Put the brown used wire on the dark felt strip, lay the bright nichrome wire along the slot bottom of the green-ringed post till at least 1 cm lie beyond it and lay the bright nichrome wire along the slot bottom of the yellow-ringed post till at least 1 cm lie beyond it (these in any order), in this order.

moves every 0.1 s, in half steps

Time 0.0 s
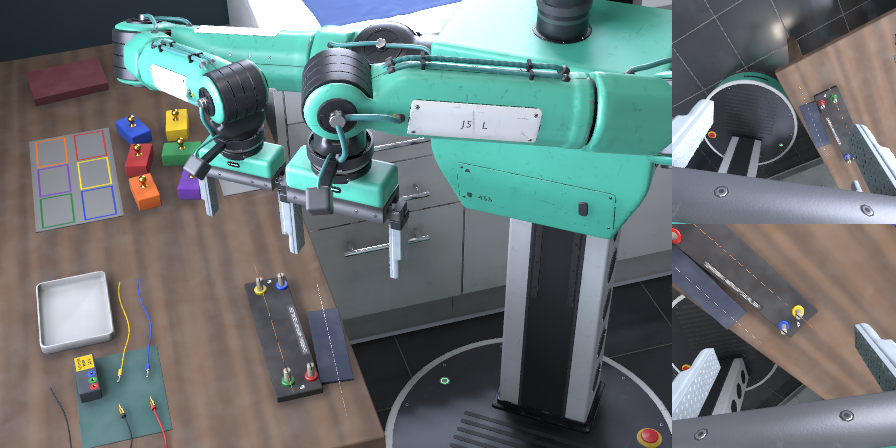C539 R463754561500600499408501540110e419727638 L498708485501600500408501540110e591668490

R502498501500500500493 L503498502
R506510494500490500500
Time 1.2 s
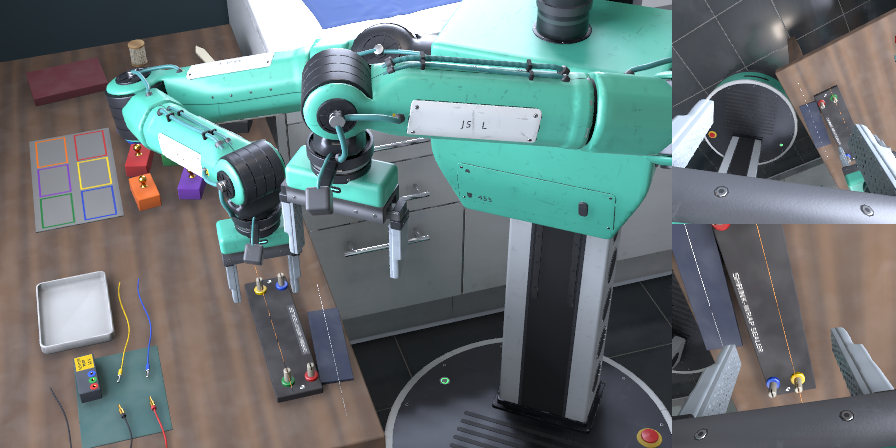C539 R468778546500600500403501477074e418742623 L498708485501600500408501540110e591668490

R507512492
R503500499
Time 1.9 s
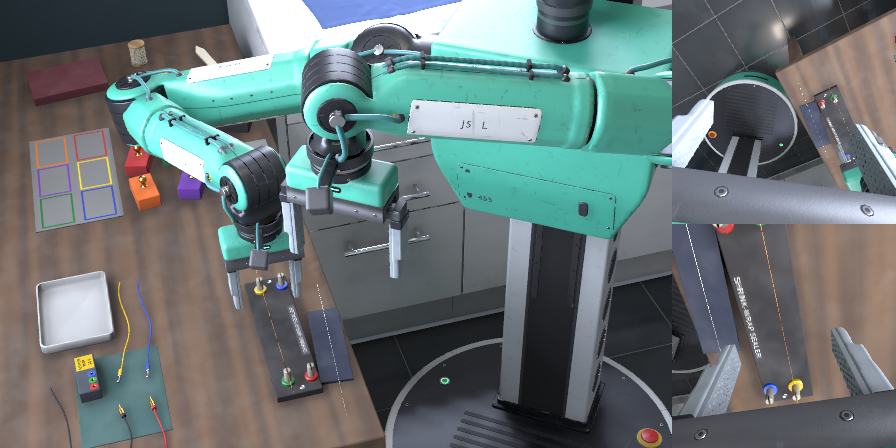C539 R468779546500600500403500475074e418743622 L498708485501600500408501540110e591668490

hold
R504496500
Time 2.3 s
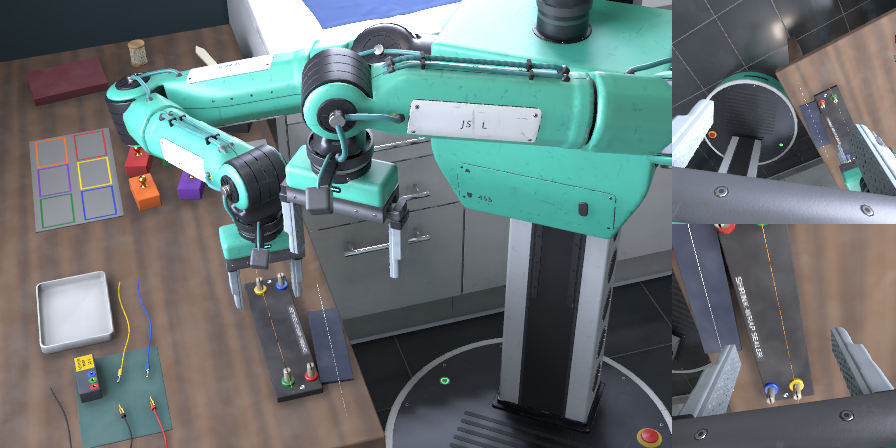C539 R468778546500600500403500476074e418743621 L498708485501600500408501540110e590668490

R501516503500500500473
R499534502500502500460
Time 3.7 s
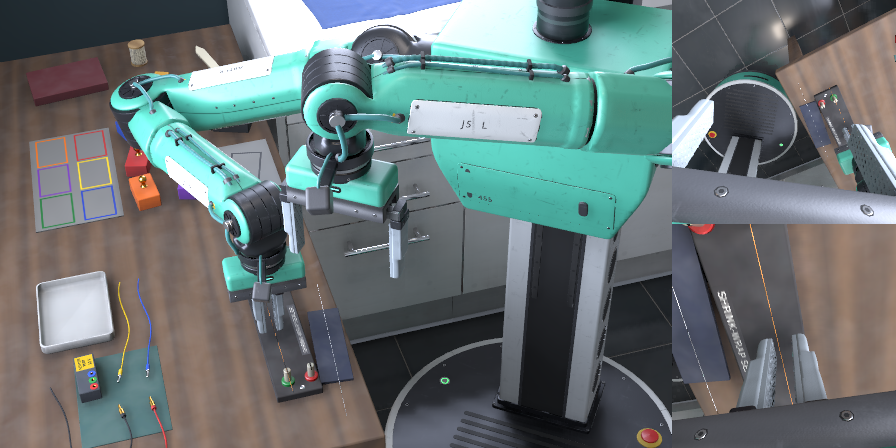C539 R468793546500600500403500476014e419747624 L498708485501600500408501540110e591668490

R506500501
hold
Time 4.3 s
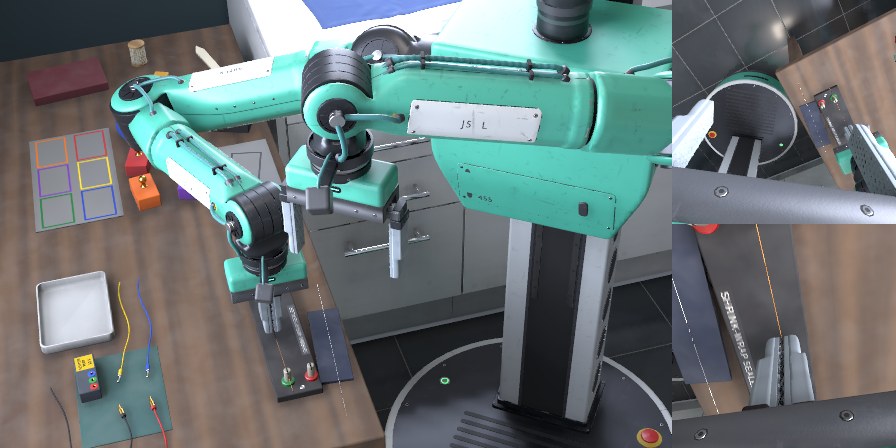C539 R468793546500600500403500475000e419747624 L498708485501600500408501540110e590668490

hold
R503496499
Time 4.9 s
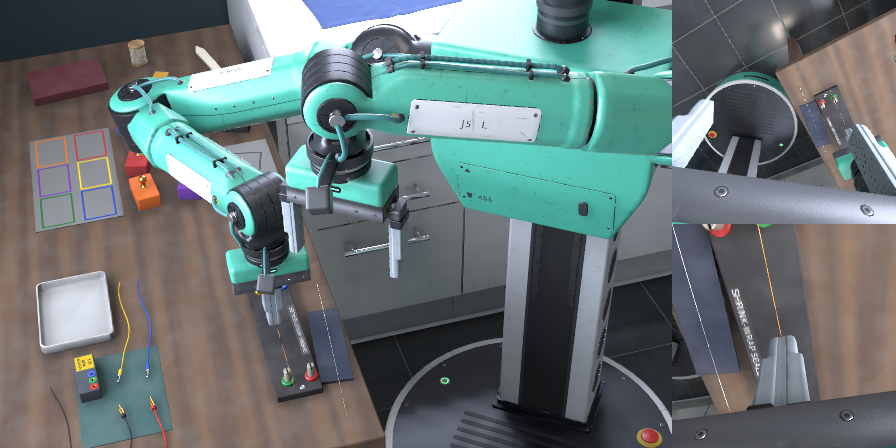C539 R469789545500600500403500476000e419747622 L498708485501600500408501540110e590668490

R549476487500508500500
R561490482501510503500
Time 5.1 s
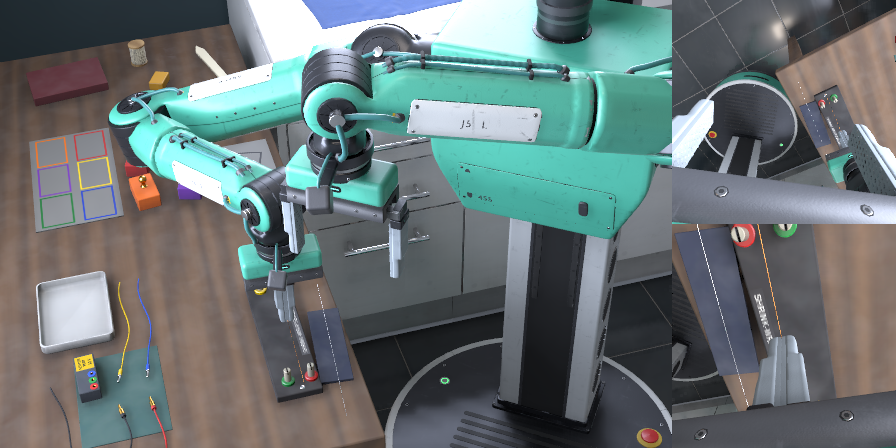C539 R476786544500600500402500480000e419749617 L498708485501600500408501540110e591668490

R564504482502510501500e509530424
R561510482500508500500e506510434
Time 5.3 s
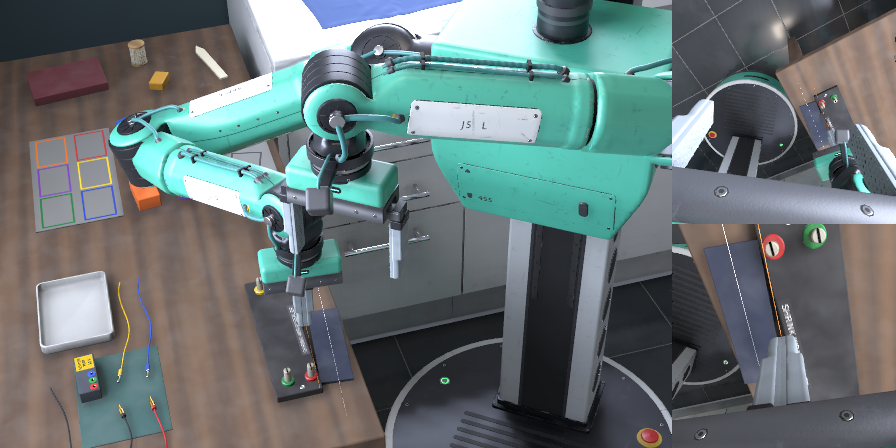C539 R482787541500600501401500483000e420753608 L498709485501600500408501540110e590668490

R540522491e504506465
R517530498500502500500
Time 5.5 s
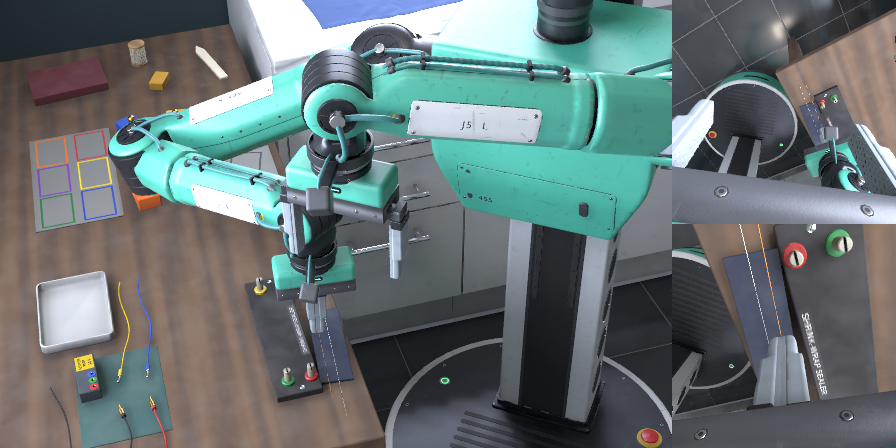C539 R485789540500600500401500484000e420753604 L498708485501600500408501540110e590668490

R503522502
hold
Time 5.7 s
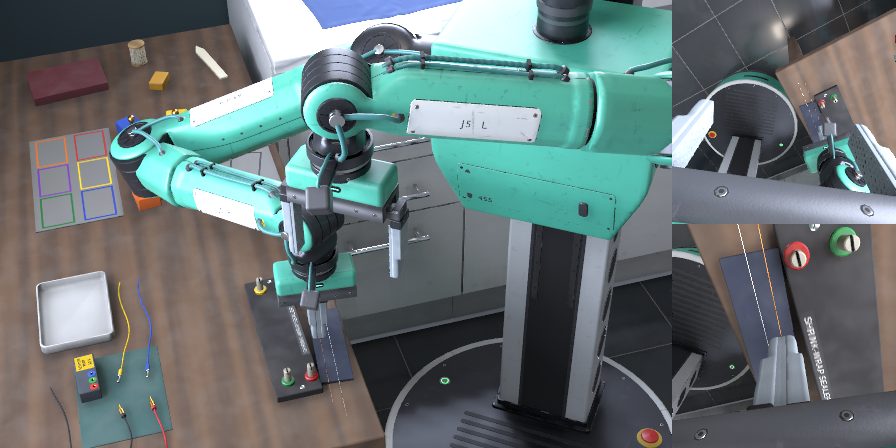C539 R485792541500600501401500485000e421755604 L498708485501600500408501540110e590668490

R503498499
hold
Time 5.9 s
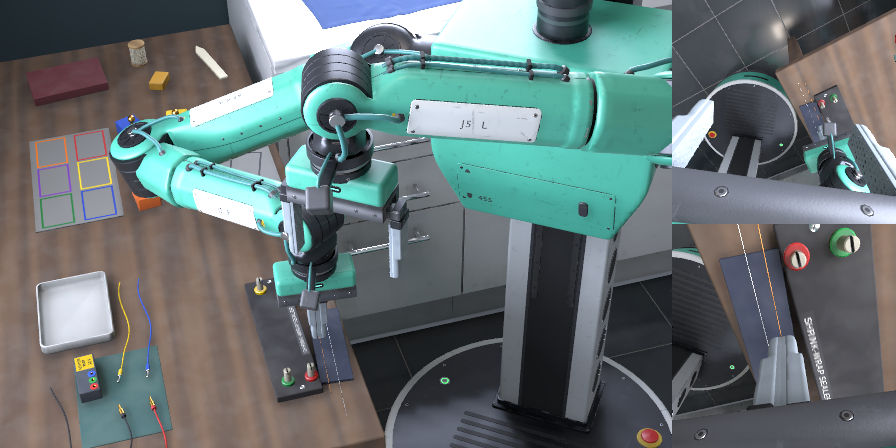C539 R486792540500600500401500484000e421755604 L498708485501600500408501540110e590668490

hold
hold
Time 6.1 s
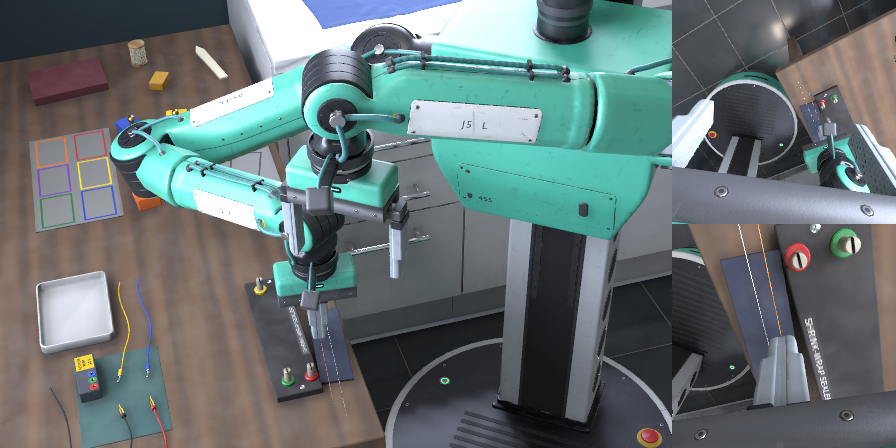C539 R486792540500600500401500484000e421755604 L498708485501600500408501540110e590668490

R502512501
R502526501
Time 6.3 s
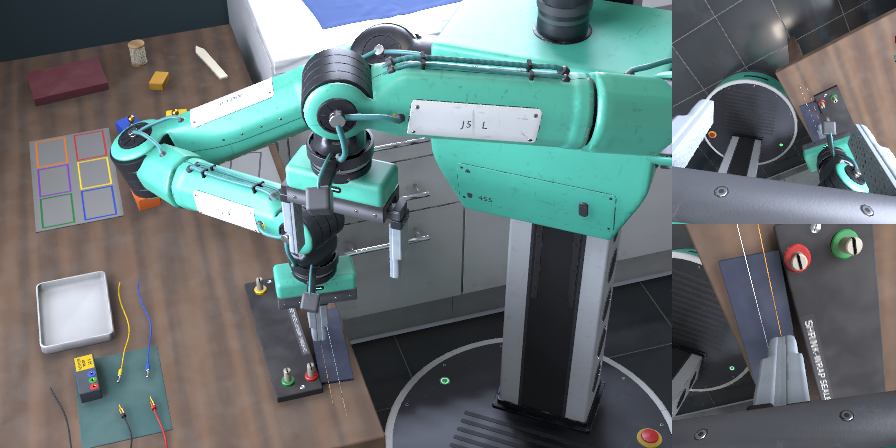C539 R486794540500600500401500485000e421755604 L498708485501600500408501540110e590668490

R502530504
R502524504
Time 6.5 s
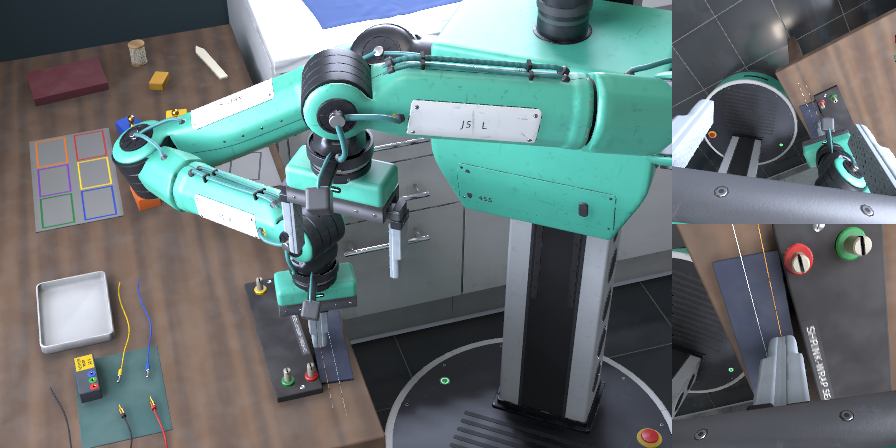C539 R486797541500600501401500484000e421756605 L498708485501600500408501540110e590668490

R502514501
R503506499497500501510
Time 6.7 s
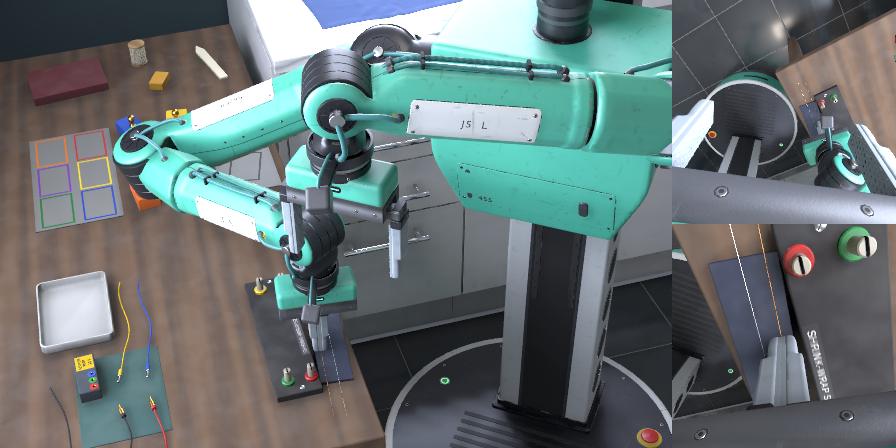C539 R486798540500600500401500485000e421757606 L498708485501600500408501540110e590668490

R504500500497500501507
R503498502500500500500
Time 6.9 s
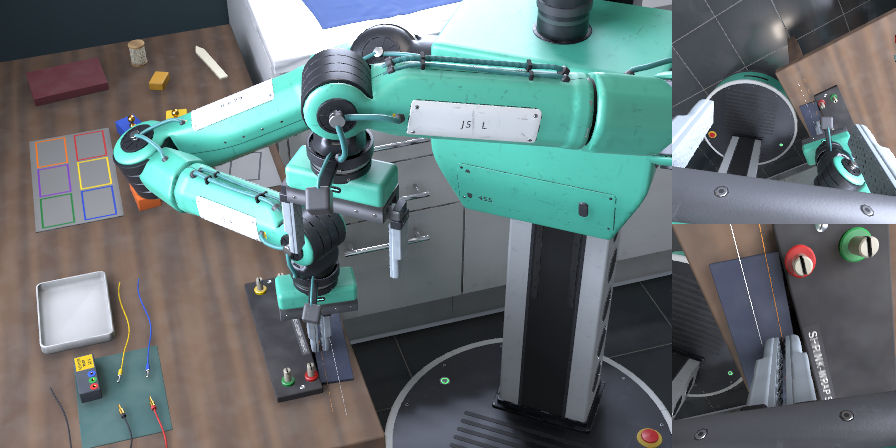C539 R486799541500600499401500484004e421757606 L498708485501600500408501540110e590668490

hold
hold
hold
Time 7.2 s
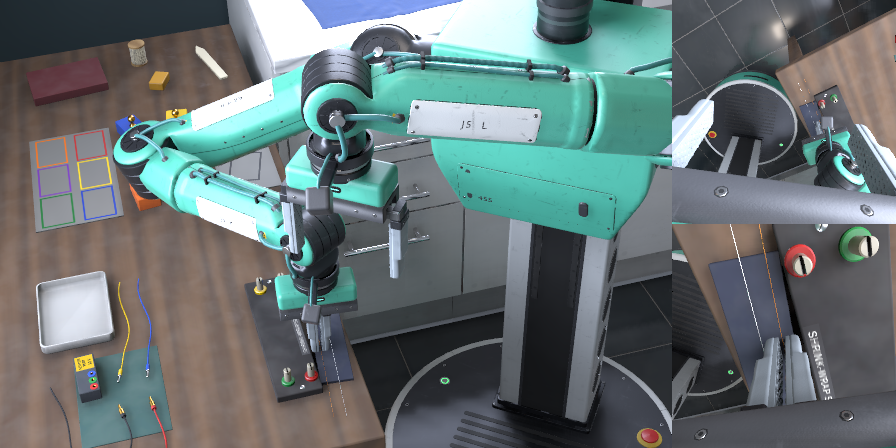C539 R486799541500600500401500485004e421757606 L498708485501600500408501540110e590668490

R502490501
R503484502
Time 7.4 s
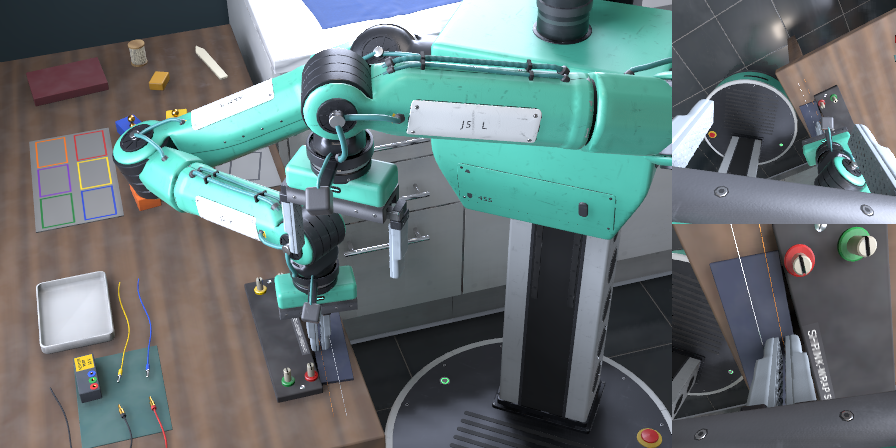C539 R486797541500600500401500484004e421757606 L498708485501600500408501540110e590668490

R512484503
R521490503
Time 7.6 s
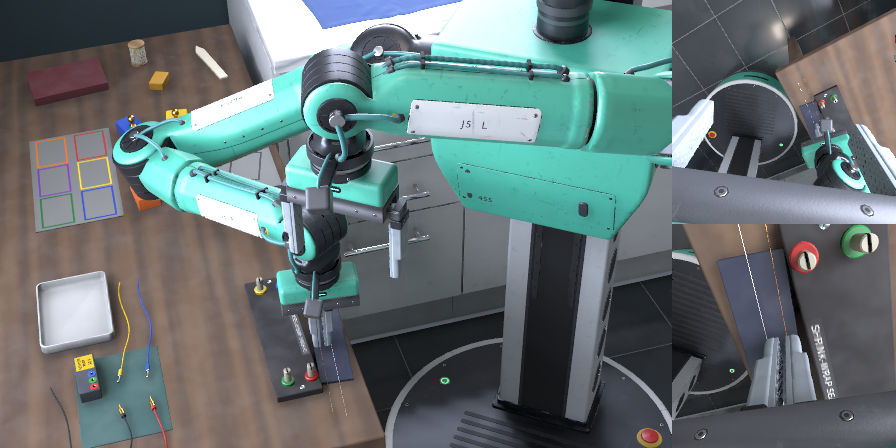C539 R487796541500600500401500484004e421757605 L498708485501600500408501540110e590668490

R521498503
R517506503
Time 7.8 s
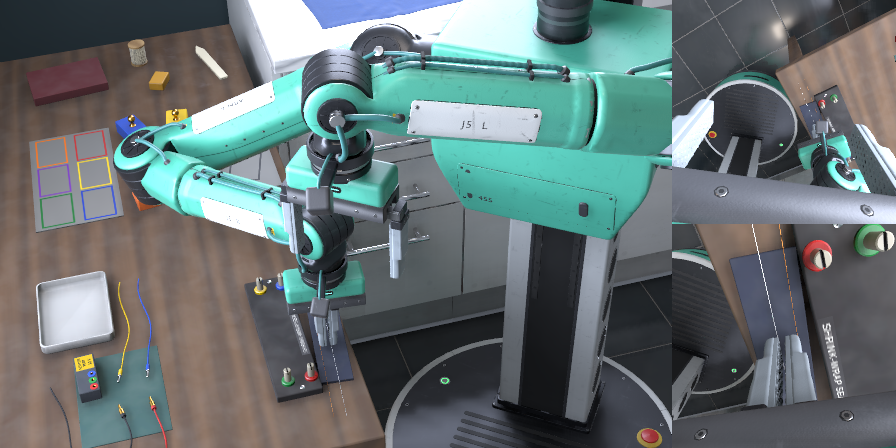C539 R489796541500600500401500485004e422758603 L498708485501600500408501540110e590668490

R511510502500498500500
R506510501
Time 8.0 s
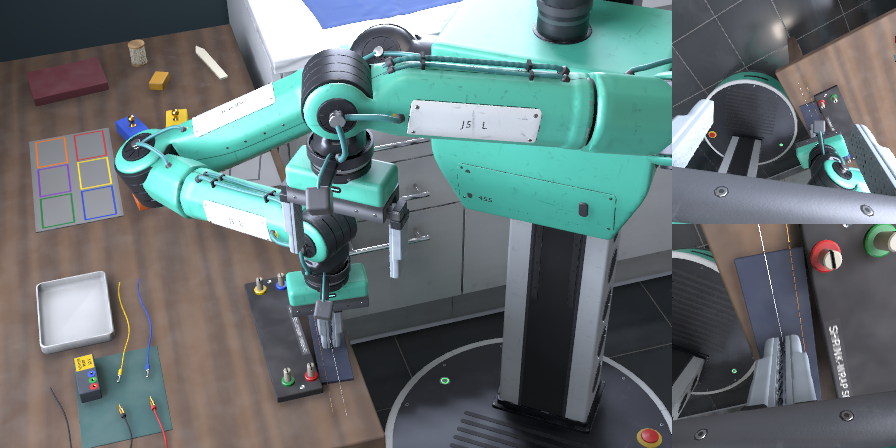C539 R490798541500600500401500484004e422759603 L498708485501600500408501540110e590668490

R502508501
R502506501
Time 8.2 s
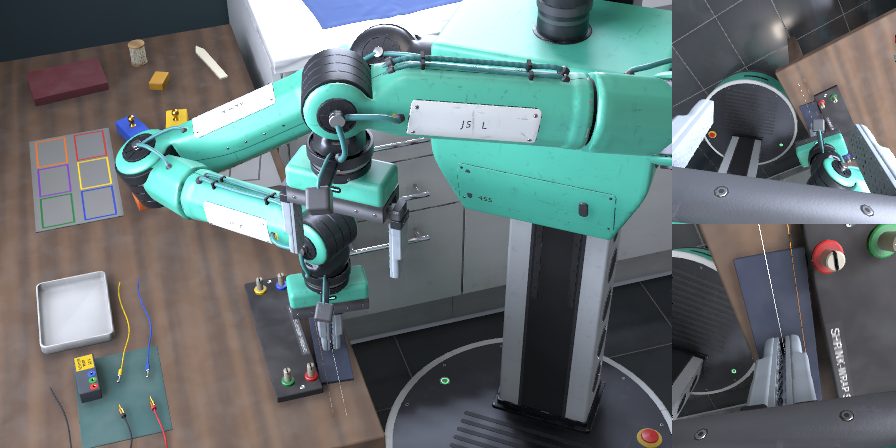C539 R490799541500600500401500484004e422759603 L498708485501600500408501540110e590668490

hold
hold
R502502501500500500495
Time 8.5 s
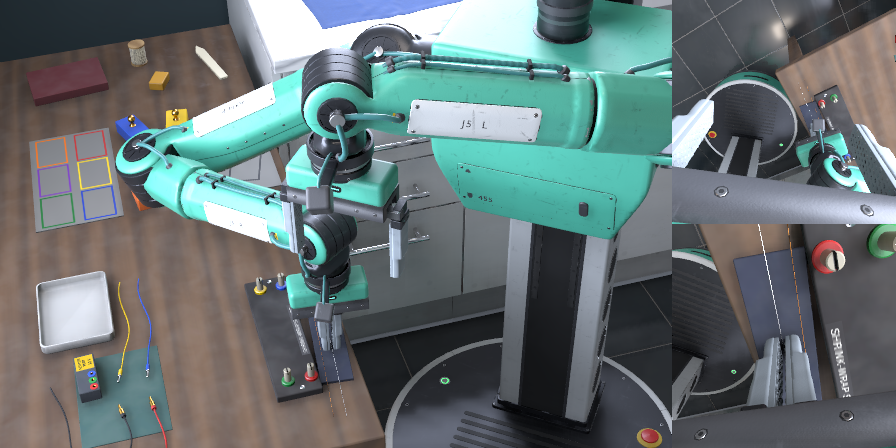C539 R490799541500600500401500484004e422759603 L498708485501600500408501540110e590668490

hold
R502500501
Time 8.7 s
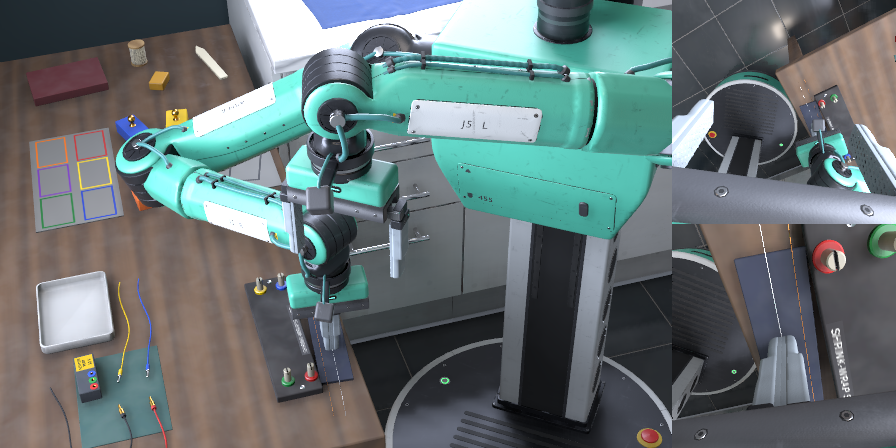C539 R490799541500600500401500484000e422759603 L498708485501600500408501540110e590668490

R502488501
R502472501
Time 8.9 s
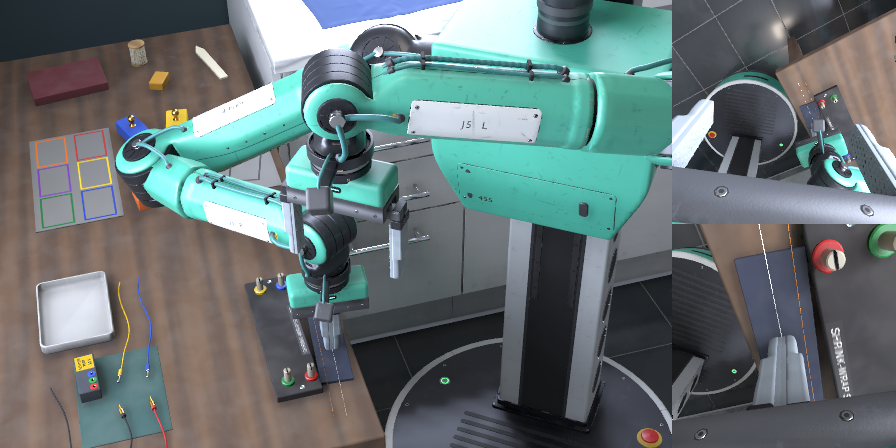C539 R490798541500600500401500484000e422759603 L498709485501600500408501540110e590668490

R502454501
R499442502e490462485
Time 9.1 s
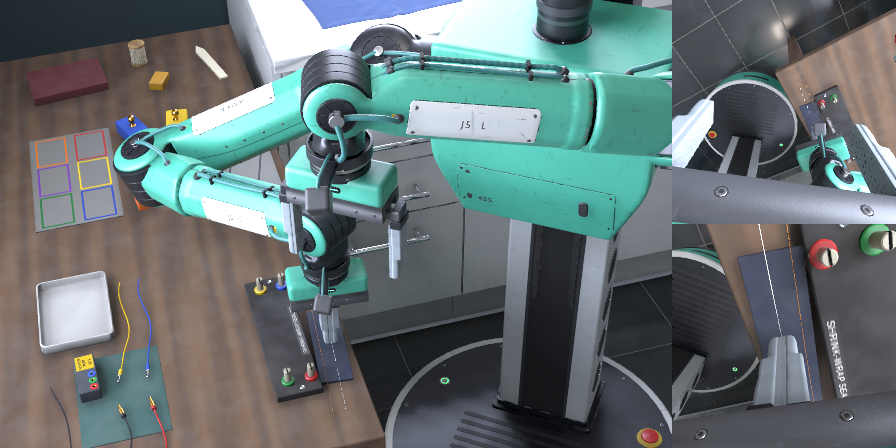C539 R490795541500600500401500484000e422757602 L498709485501600500408501540110e590668490

R479446504500498500500e483446509
R457460510500494500500e481446540
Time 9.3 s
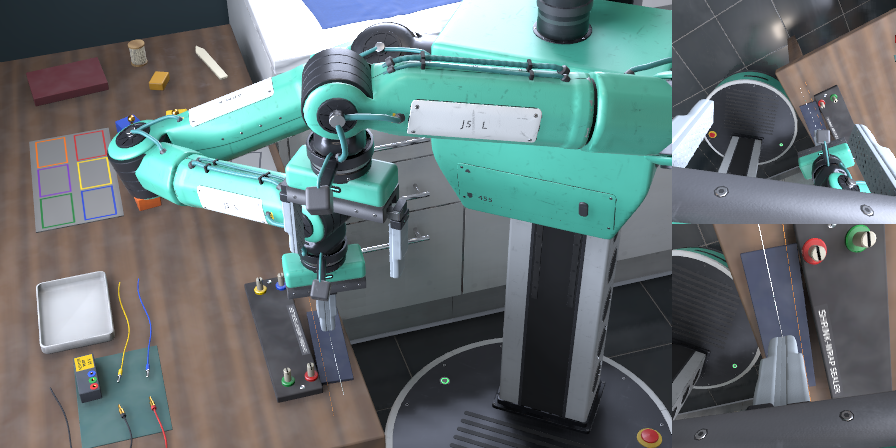C539 R488788541500600500401500483000e420752602 L498708485501600500408501540110e590668490

R441478514500492500500e483454564
R433492516500490500500
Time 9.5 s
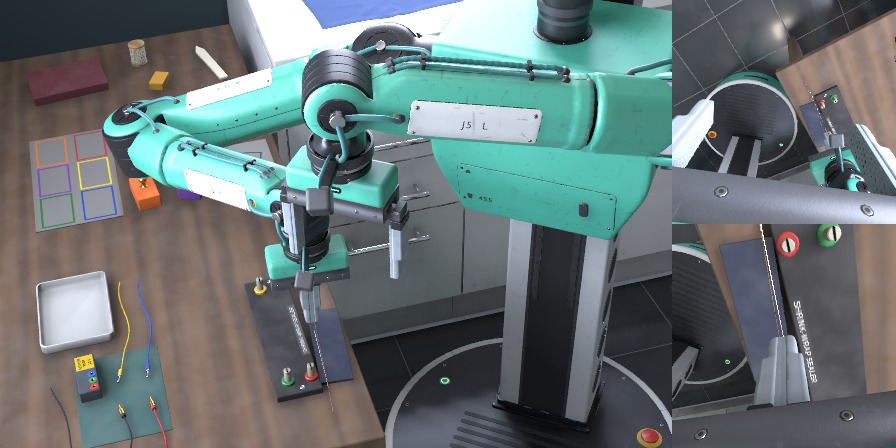C539 R481785543500600500402500480000e418746609 L498709485501600500408501540110e590668490

R434500514500492500500
R441504514502494501500
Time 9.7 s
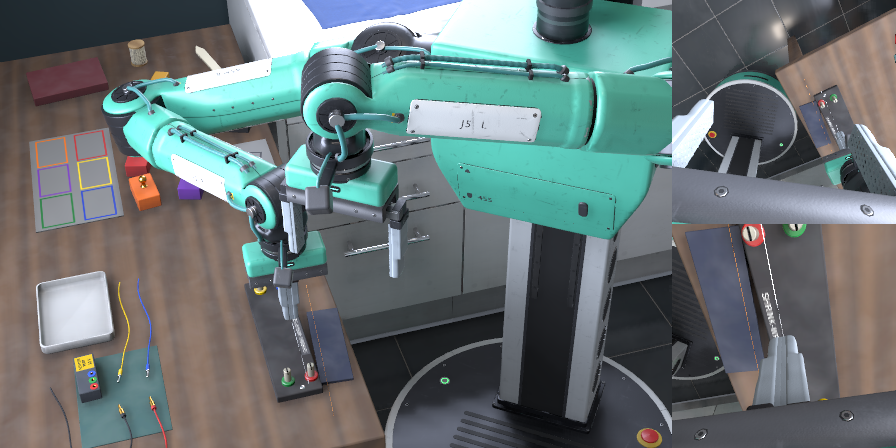C539 R474785544500600500403500477000e417743617 L498708485501600500408501540110e590668490

R463512508
R484518504
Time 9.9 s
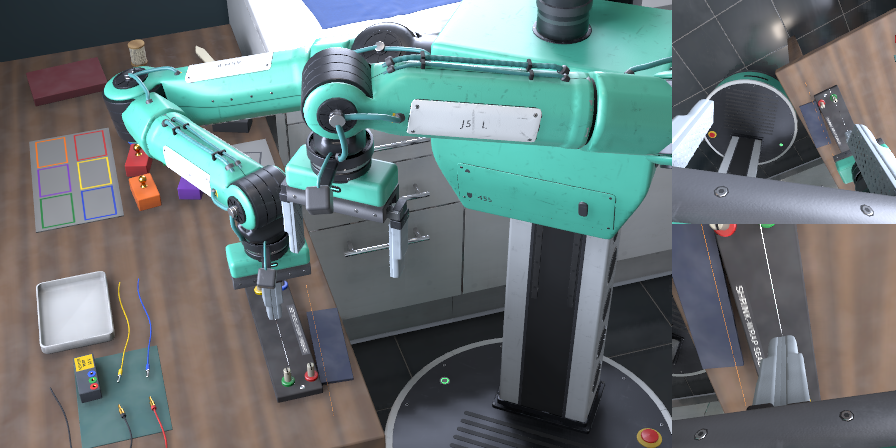C539 R470786545500600500403500475000e417741622 L498708485501600500408501540110e591668490

R496514502499500502500
hold
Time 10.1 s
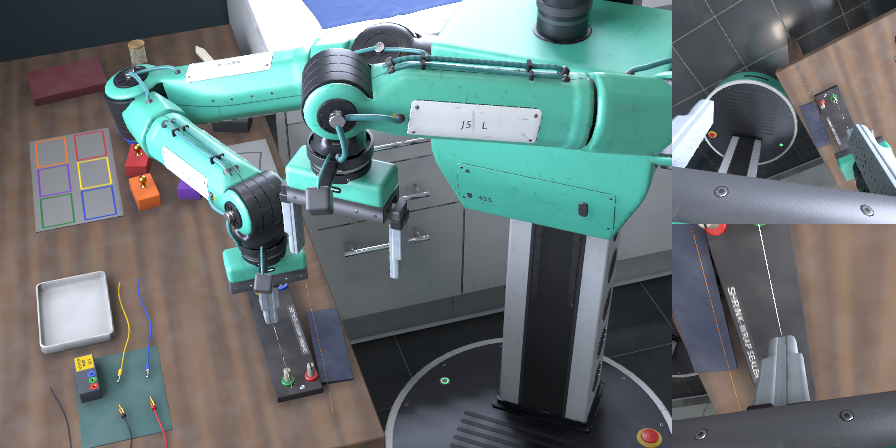C539 R468789545500600500403500475000e418741623 L498708485501600500408501540110e591668490

hold
hold
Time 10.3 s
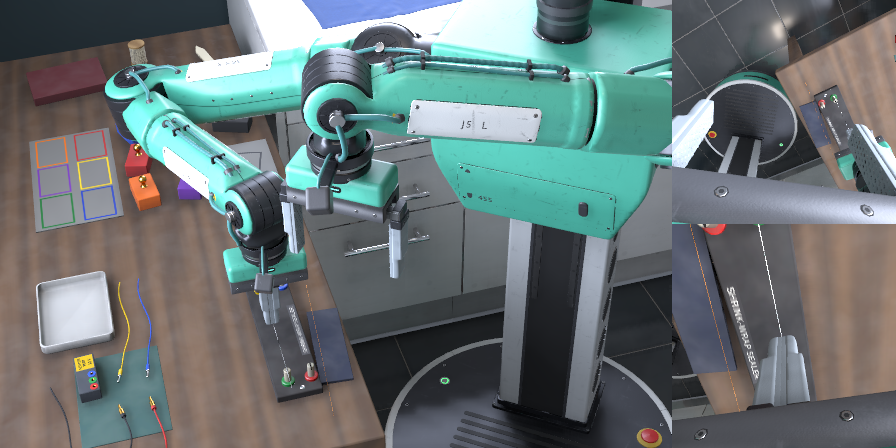C539 R468789546500600500403500475000e418741623 L498708485501600500408501540110e590668490

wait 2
R504502500
R504504500
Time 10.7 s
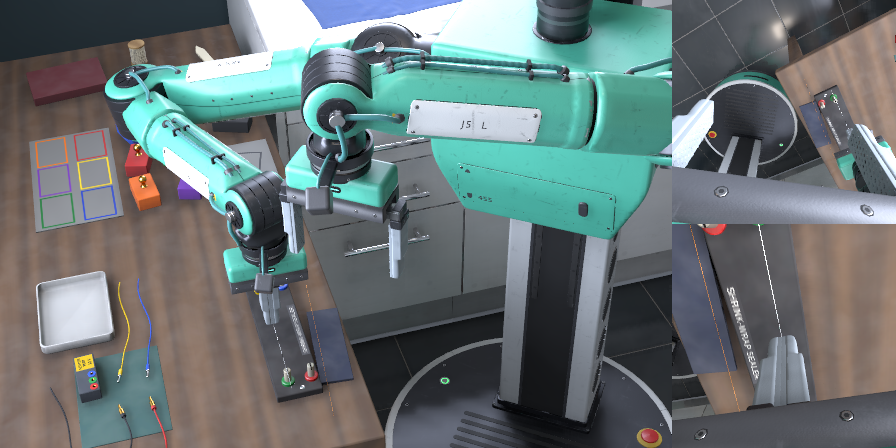C539 R468789545500600500403500475000e418741623 L498708485501600500408501540110e590668490

R504506500
R502506501
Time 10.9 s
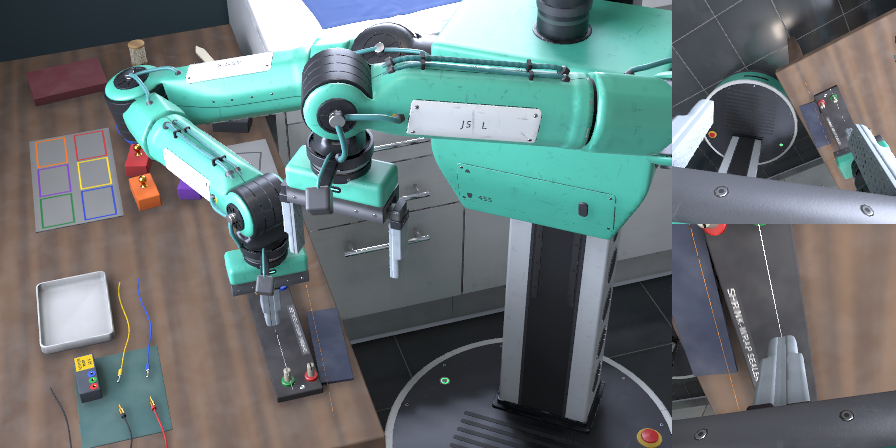C539 R469790545500600500403500475000e418741623 L498708485501600500408501540110e590668490

R502506501
R502506501
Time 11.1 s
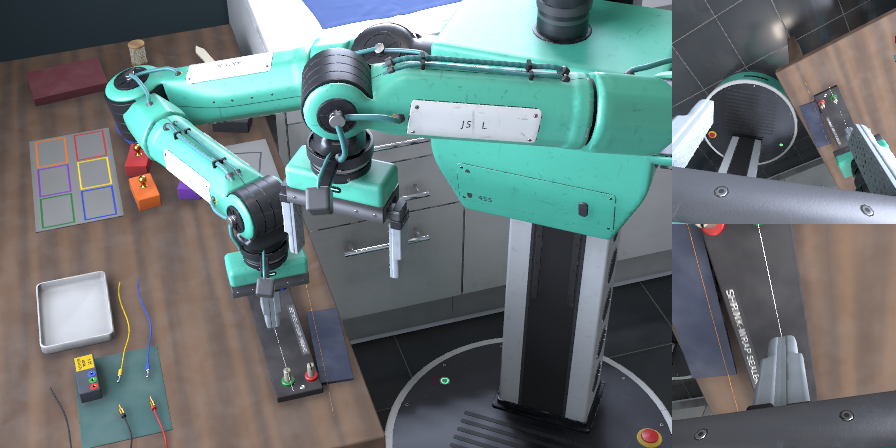C539 R469791545500600500403500475000e418742623 L498708485501600500408501540110e590668490

R502506501
R502506501
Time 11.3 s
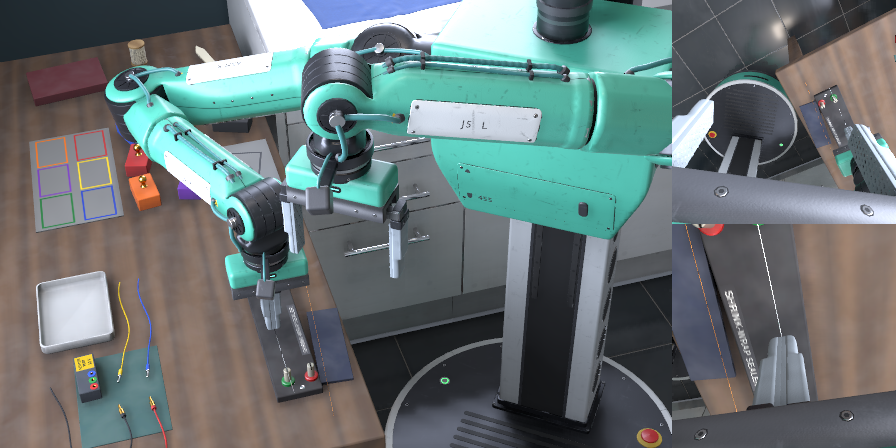C539 R469792545500600500403500475000e418742623 L498708485501600500408501540110e590668490

hold
hold
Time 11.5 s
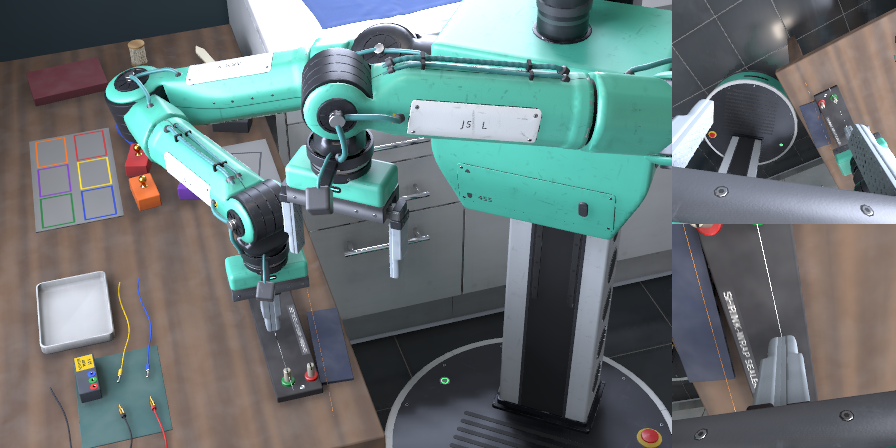C539 R468792545500600500403500475000e418742623 L498708485501600500408501540110e590668490

hold
R504498500500498500514
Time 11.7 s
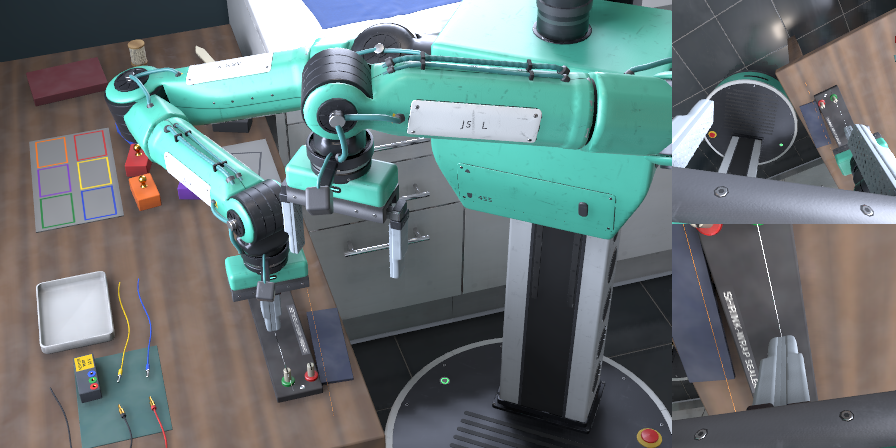C539 R469792545500600500403500475000e418742623 L498708485501600500408501540110e590668490

hold
R502498501500500500500
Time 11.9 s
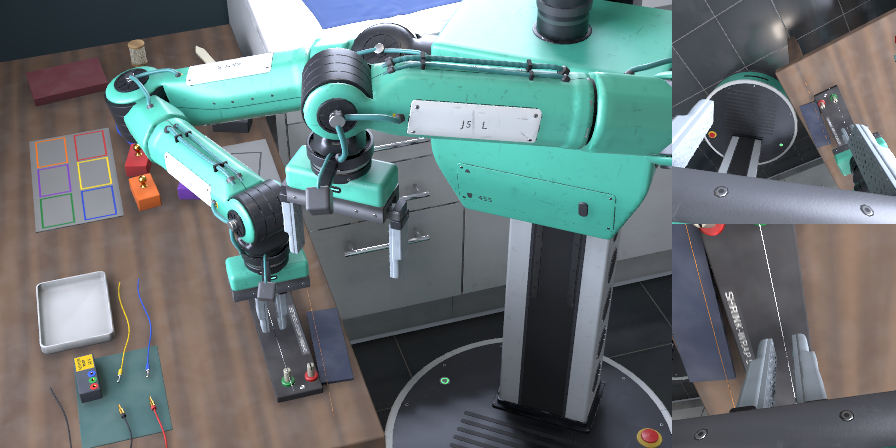C539 R469792545500600500403500475014e418742623 L498708485501600500408501540110e590668490

hold
R502486501
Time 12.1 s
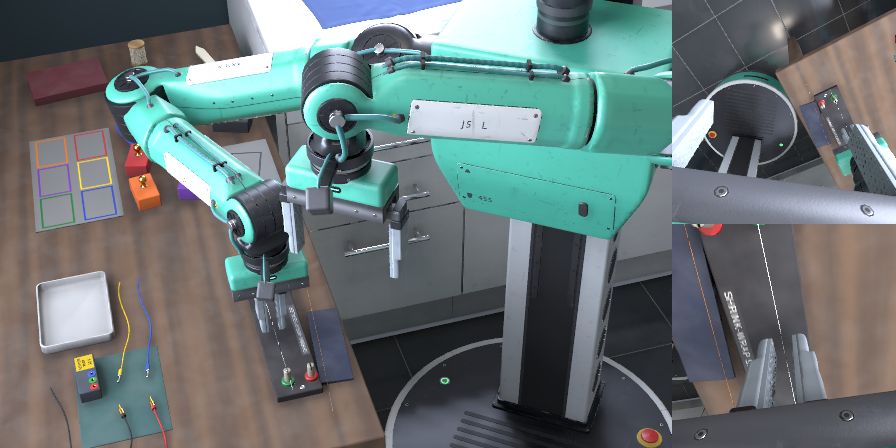C539 R469792545500600500403500475014e418742623 L498708485501600500408501540110e590668490

R503466502
R500442507500500500522
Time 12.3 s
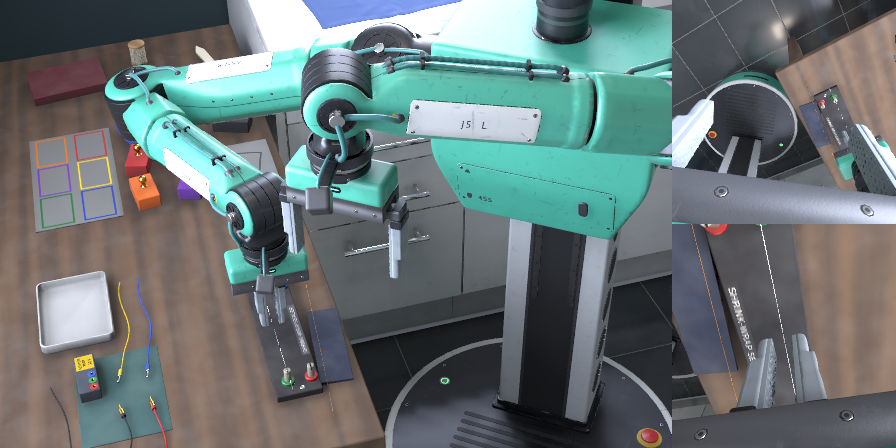C539 R469788546500600500403500475017e418741623 L498708485501600500408501540110e590668490

R498420520
R492408537500500500537
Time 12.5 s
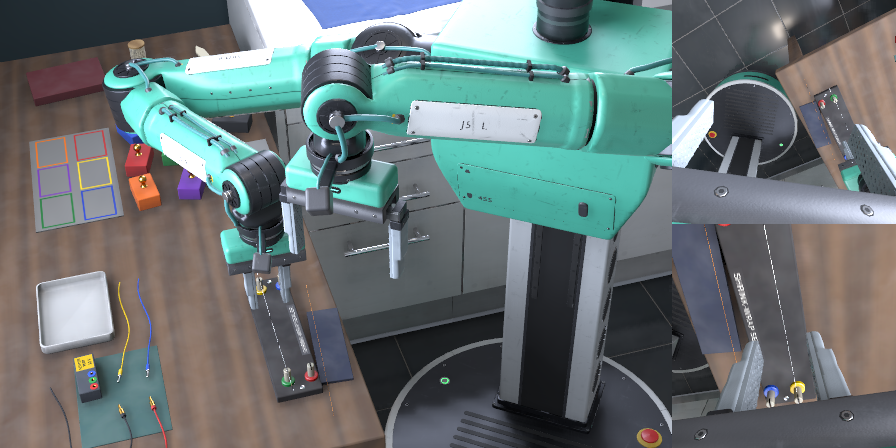C539 R468779548500600500403500475046e417738624 L498709485501600500408501540110e590668490

R489406554
R486410564500500500537
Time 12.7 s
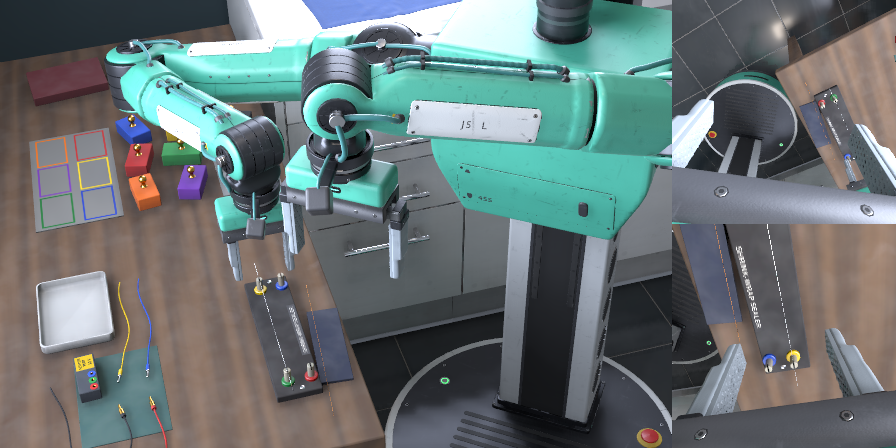C539 R466769554500600500403500475075e417733630 L498708485501600500408501540110e590668490

R485414565
R486420559500500500524
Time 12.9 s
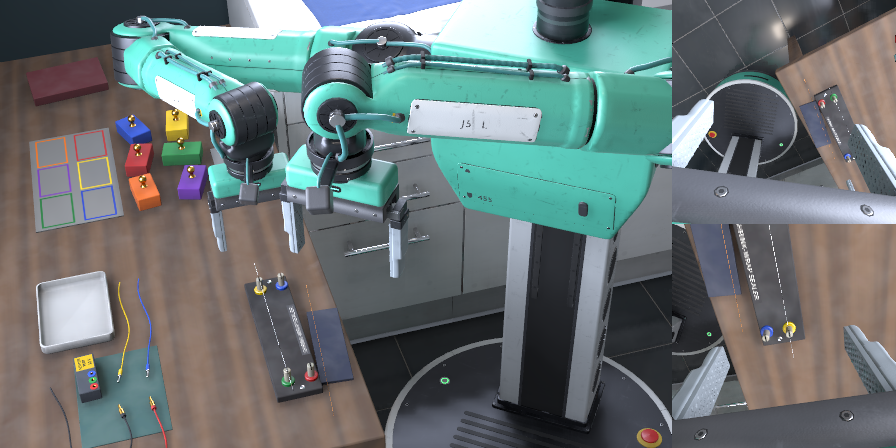C539 R464760561500600499403499475104e419728638 L498708485501600500408501540110e591668490

R490434550
R495456532
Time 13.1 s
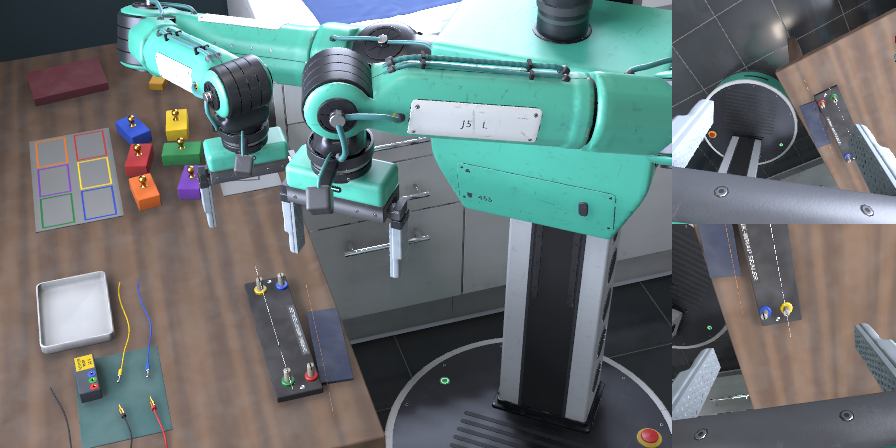C539 R464755565500600499403499475110e421724644 L498708485501600500408501540110e590668490

R498480515
R501494503
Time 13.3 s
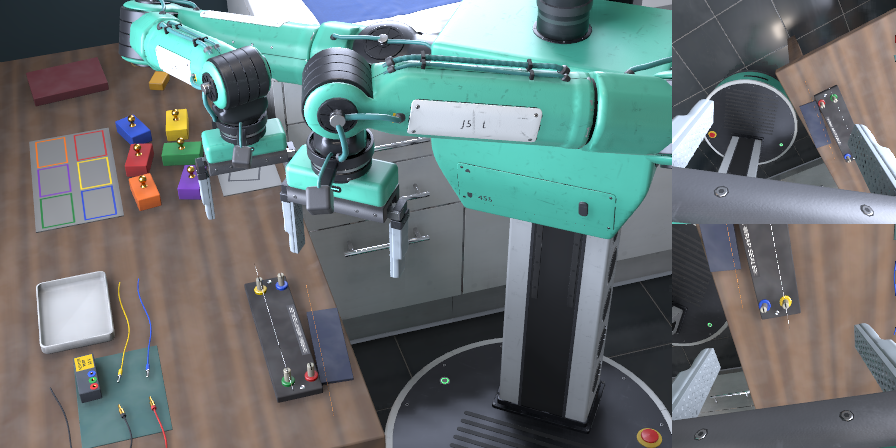C539 R463753567500600499403500475110e421723646 L498708485501600500408501540110e590668490

hold
hold
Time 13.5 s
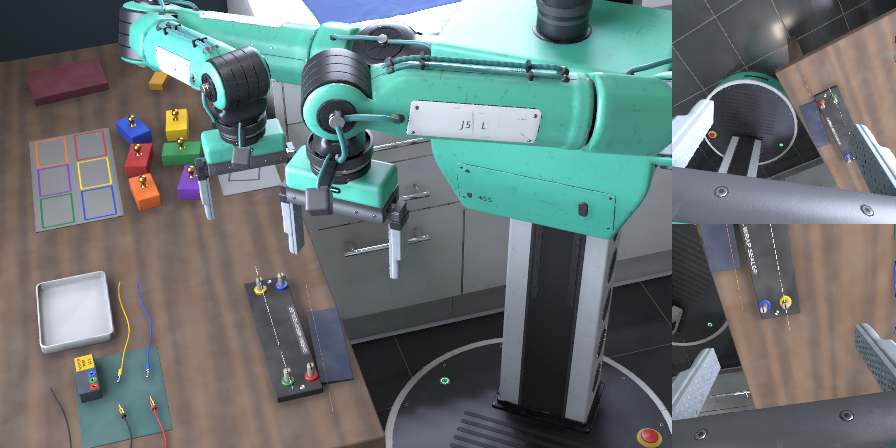C539 R463753567500600499403500475110e421723646 L498709485501600500408501540110e590668490

R503498502
hold
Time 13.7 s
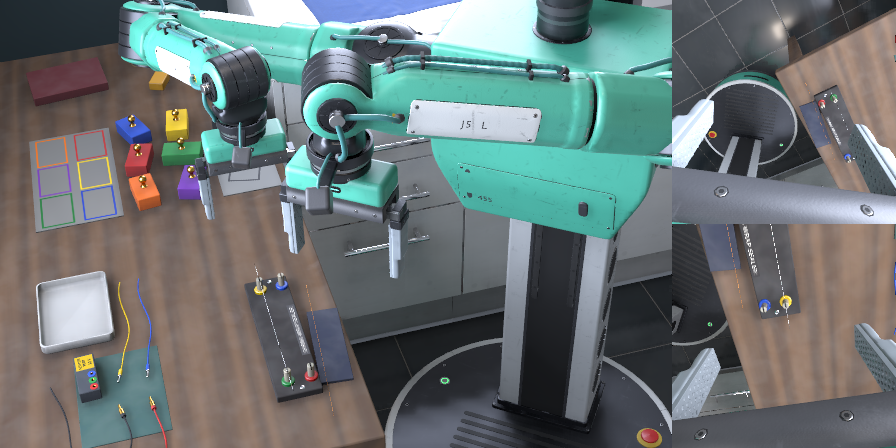C539 R463753567500600499403500475110e421723646 L498708485501600500408501540110e590668490

hold
hold
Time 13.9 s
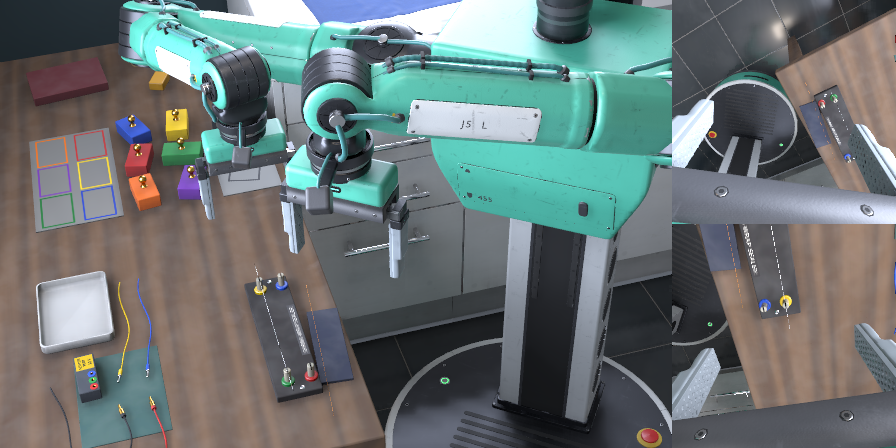C539 R463753567500600499403500475110e421723646 L498708485501600500408501540110e590668490

hold
hold
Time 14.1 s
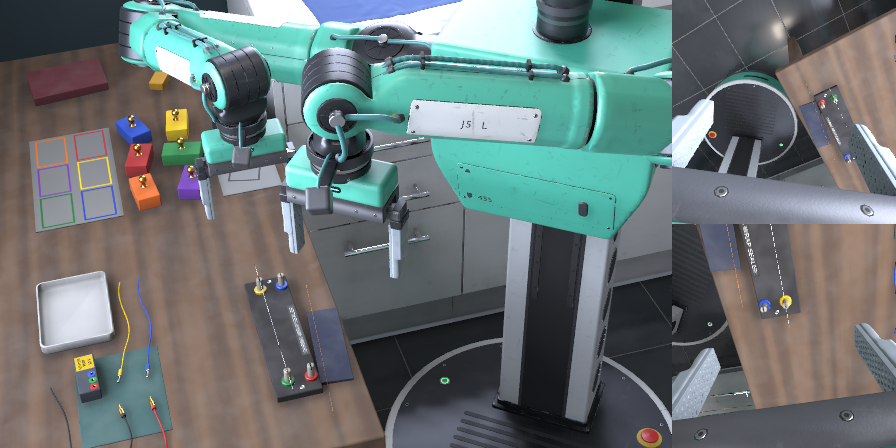C539 R463753567500600499403500475110e421723646 L498708485501600500408501540110e590668490

done
